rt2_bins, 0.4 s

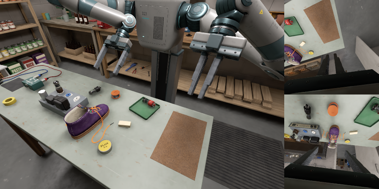R 522 -16 218, 78 5 -62, -5 100 1, 114. L 550 414 273, 54 -3 -84, 10 99 3, 20. Base. Camera 907 469 527, -64 -46 -62, -57 82 -2

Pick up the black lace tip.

0 139 132 102 129 109 130 28 160 47 102 130 171 121 215 128 128 128
